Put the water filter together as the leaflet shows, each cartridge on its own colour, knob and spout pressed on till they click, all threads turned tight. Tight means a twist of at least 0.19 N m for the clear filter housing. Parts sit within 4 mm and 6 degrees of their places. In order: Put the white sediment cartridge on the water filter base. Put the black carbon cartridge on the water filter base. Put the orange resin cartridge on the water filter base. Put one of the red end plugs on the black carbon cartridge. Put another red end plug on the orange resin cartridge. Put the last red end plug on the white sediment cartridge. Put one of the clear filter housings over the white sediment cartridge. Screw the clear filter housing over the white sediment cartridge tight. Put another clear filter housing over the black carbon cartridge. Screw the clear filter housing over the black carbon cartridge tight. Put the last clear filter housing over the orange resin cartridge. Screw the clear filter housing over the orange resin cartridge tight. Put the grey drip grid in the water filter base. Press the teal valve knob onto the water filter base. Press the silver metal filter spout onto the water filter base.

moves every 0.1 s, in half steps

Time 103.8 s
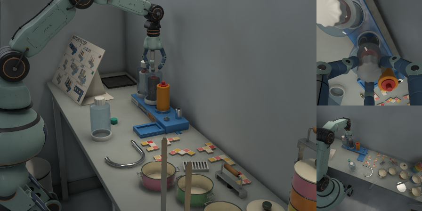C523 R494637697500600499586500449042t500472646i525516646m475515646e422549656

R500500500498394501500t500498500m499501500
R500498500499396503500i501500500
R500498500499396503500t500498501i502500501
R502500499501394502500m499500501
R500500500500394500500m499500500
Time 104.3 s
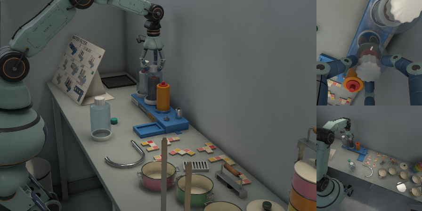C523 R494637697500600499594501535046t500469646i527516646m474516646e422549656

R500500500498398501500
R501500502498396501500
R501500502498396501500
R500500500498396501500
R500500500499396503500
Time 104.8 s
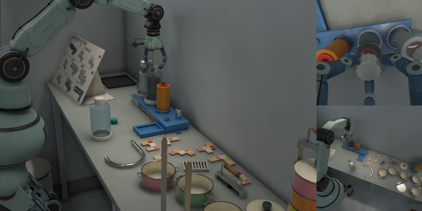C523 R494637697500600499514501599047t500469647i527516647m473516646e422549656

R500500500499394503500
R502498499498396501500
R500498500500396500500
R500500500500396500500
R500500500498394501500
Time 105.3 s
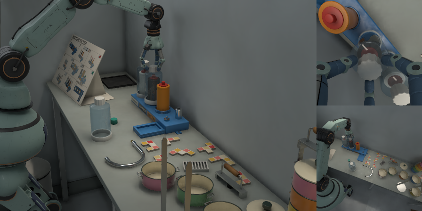C523 R495637697500600499425500566047t500469647i527516647m473516646e422549656

R500500500498394501500
R500500500499396503500t500505500i495497500m504498500
R500500500499396503500
R500500500498404501500t500505500i495497500m503498500
R500500500500440500500t500505500i500499499m503497500
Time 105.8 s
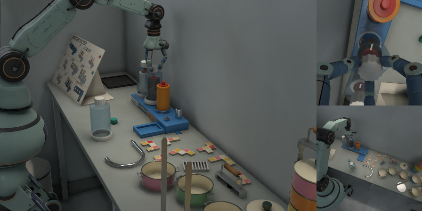C523 R495637697499600499403499476039t500474647i524515647m476514646e422550656

R502500499503478501500t500505500m503497500
R502500499t500500499m504498500
R500500500500508500500t500507497i489494496m509495496
R500500500500546500500t500513494i481490492m516491492
R500500500500584500500t500516494i479489491m519489490
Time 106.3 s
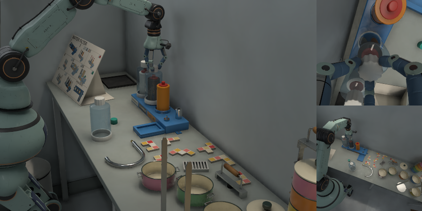C523 R495637697499600500404499473035t500476646i524513646m478513646e422550656

R500500500500602500500
R500500500500608500500t500515493i478490490m519488490
R498500501500608500500t500517492i475489488m521486488
R499500503500608500500t500519491i473488486m524485486
R499500503500606500500t500521490i472487485m525484485
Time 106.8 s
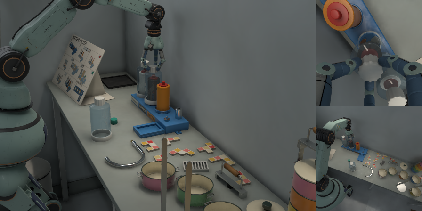C523 R495637696499600500430499571033t500477646i523513646m479513646e422550655

R499500504499606498500
R501500504501608497500i472488486
R501498504502606499500
R501500504502606499500
R502500506500608500500
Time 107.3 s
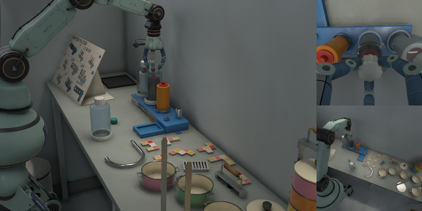C523 R494637696499600500522501598033t500477646i522512646m478512646e422550655

R502500506500608500500
R504500505501606497500
R503500503501606497500i473490486
R503500503501606497500
R505500503499608498500
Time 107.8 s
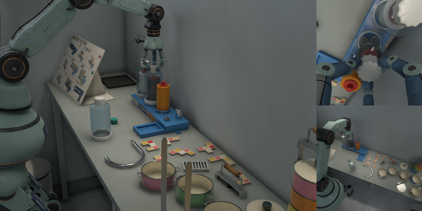C523 R494637696499600499594501534033t500477646i521513646m477511646e422550655

R505500503499606498500
R505500503501606497500
R504500501501608497500i475489487m527487485
R504500501502608499500
R504500501500600500500
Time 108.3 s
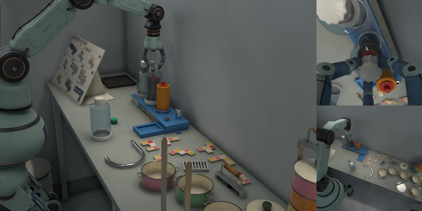C523 R494637697499600500579501438033t500477646i520514646m477511646e422550656

R504498499499562498500i476488487m528488484
hold
hold
hold
Rt500511496i487493495m515493494
R504498499500496500500t500501500i499500500m501500500
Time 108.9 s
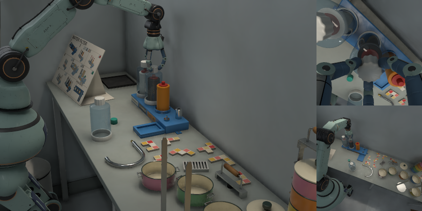C523 R494637697499600500559500419034t500477646i521514646m476511647e422550656

R504500499500490500500t500498500i502501500m498501500
R504500499500480500500t500496500i503502500m497502500
R502500499500446500500t500494500i505502500m497504500
R500500500500412500500t500494499m497504499
R500500500500398500500i503500500m500502500
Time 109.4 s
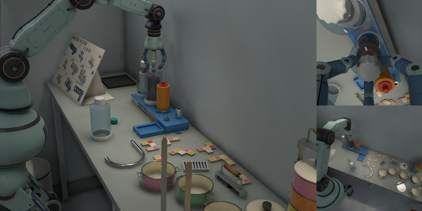C523 R495637697499600500590501457047t500469646i526516646m472515646e422550656

R500500500500396500500t500499500
R500500500500396500500
R500500500500396500500i501500500
R500500500498396501500
R500500500498396501500
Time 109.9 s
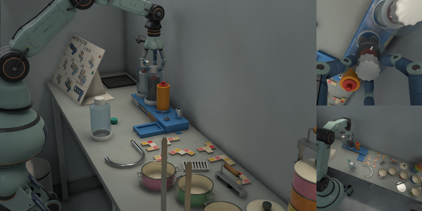C523 R495637697499600499586501551047t500468647i527516646m473515647e422550656

R500500500500396500500
R500500500500394500500
R500500500500396500500
R500500500500394500500
R500500500498396501500
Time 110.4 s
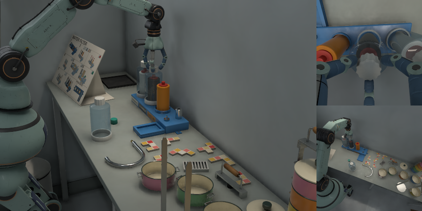C523 R495637697499600500505500600047t500469647i527516646m473515647e422550655

R500500500498396501500
R500500500500394500500
R500500500500396500500
R500500500500398500500
R500500500498396501500
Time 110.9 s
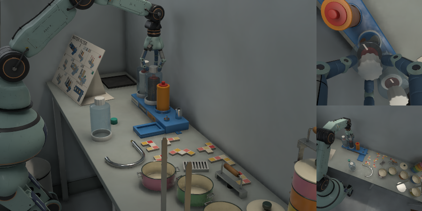C523 R495637697499600500419499559047t500469647i527516646m473515647e422550656

R500500500498396501500
R500500500500396500500t500505500i496498500m505498500
R500500500500394500500
R500500500500402500500t500505500i496498500m505497500
R500500500500438500500t500505500i496497500m505497500
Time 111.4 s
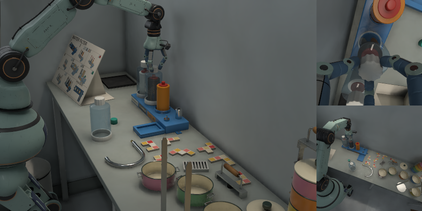C523 R495637697499600500404499471038t500474647i524515647m477513647e422550656

Rt500505500i500499500m501500500
Rt500501500i499498500m502500500
R500500500500508500500t500508497i489492495m512494495
R500500500500544500500t500515493i479487489m523488488
R500500500500584500500t500518491i476486487m525486486
